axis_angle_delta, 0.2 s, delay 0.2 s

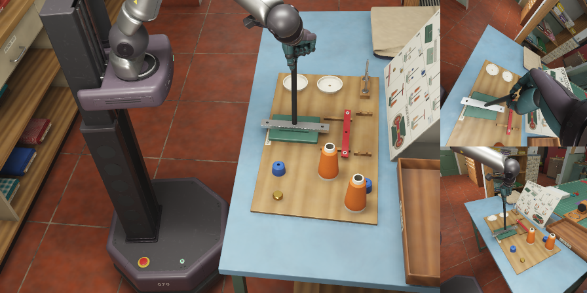R 531 -93 277, 0 -1 -100, 39 92 -1, 5, tips 15 30 124, 16 58 126, 7 44 74, -10 40 66, -22 39 59. Base. Camera 465 -1248 1186, -10 68 -73, 99 3 -11

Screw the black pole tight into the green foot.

position: 0.0 -0.1 0.0; rotation: 0.00 -0.01 -1.00 55.7; gripper: 0.0; thumb: 0.3 1.9 -0.6; index: 0.3 -1.8 -0.8; middle: 0.0 0.0 -0.5; ring: 0.0 0.0 -0.5; little: 0.1 0.1 -0.4
base: 0.0 0.0 0.0
